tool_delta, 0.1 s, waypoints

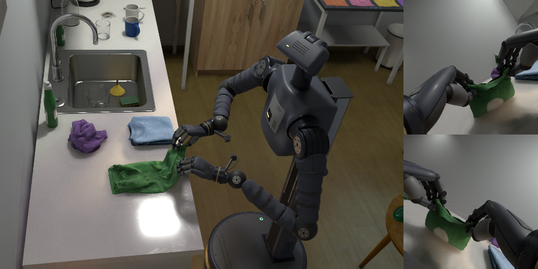R 49 1333 1396, -62 60 -51, -56 -79 -25, 1, tips 16 40 123, 21 55 125, 4 56 126, -13 49 122, -28 51 109. L 69 1332 1288, -77 59 25, 61 79 -3, 0, tips 17 -42 122, 22 -57 125, 4 -54 125, -13 -51 122, -27 -53 109. Base. Camera 1434, 7 66 74, 99 -11 0

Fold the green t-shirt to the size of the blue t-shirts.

R491548509510502504499t502519492i500488495m501493497r500499500l500500500 L485453506490501496500t501484493i499512496m500505498r500500500l500500500 B500500500
